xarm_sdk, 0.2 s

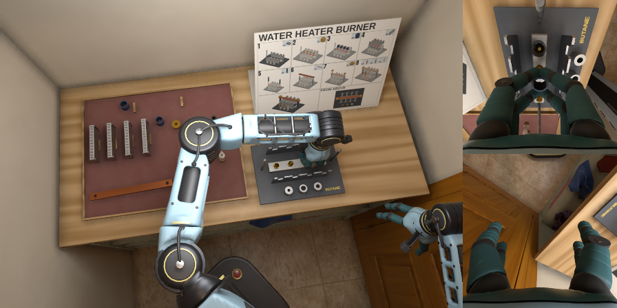R 548 -78 135, 0 0 -100, 0 100 0, 112, tips 19 -66 131, 19 66 131, -19 66 131, -19 -66 131. L 525 237 97, -1 -1 -100, -58 -82 1, 0, tips 19 6 131, 19 -7 131, -19 -6 131, -19 7 131. Base. Camera 150 175 1077, 21 22 -95, 73 -68 0
right.set_servo_cartesian([547.5, -77.8, 134.6, -179.9, -0.1, 180.0])
right.set_gripper_position(850)
right.move_thumb(18.6, -65.9, 131.2)
right.move_index(18.6, 65.7, 131.2)
right.move_middle(-18.6, 65.7, 131.2)
right.move_ring(-18.6, -65.7, 131.2)
left.set_servo_cartesian([525.2, 237.4, 97.2, 179.5, 0.2, -35.2])
left.set_gripper_position(0)
left.move_thumb(19.0, 5.9, 131.0)
left.move_index(18.6, -6.5, 131.3)
left.move_middle(-18.6, -6.2, 130.5)
left.move_ring(-18.6, 6.6, 130.6)
base.move(0.0, 0.0, 0.0)

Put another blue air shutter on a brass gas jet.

right.set_servo_cartesian([547.5, -77.7, 134.6, -180.0, -0.1, 180.0])
left.set_servo_cartesian([525.6, 237.7, 85.7, 179.7, -0.5, -35.3])
left.move_thumb(18.8, 2.4, 128.9)
left.move_index(18.6, 1.4, 127.8)
left.move_middle(-18.6, -0.8, 127.7)
left.move_ring(-18.6, 0.0, 127.6)
